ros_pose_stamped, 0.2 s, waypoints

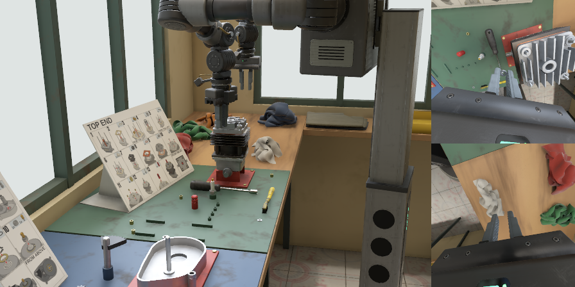R 489 -310 1088, 0 0 -100, 98 18 0, 20. L 416 83 1033, 0 0 -100, -28 -96 0, 14. Base. Camera -261 1545 1435, 41 -87 -28, -90 -43 -1
right_pose: {position: {x: 0.4893, y: -0.3102, z: 1.0878}, orientation: {x: 0.642, y: 0.767, z: -0.001, w: 0.001}}
right_gripper: {position: 0.0204}
left_pose: {position: {x: 0.4164, y: 0.0834, z: 1.0333}, orientation: {x: 0.990, y: -0.143, z: 0.002, w: 0.000}}
left_gripper: {position: 0.0144}
base: {forward: 0.0000, left: 0.0000, turn_left: 0.000}

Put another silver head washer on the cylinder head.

right_pose: {position: {x: 0.4892, y: -0.3105, z: 1.0879}, orientation: {x: 0.642, y: 0.767, z: -0.001, w: 0.001}}
left_pose: {position: {x: 0.4078, y: 0.0258, z: 1.0531}, orientation: {x: 0.976, y: -0.216, z: 0.002, w: 0.000}}
left_gripper: {position: 0.0125}
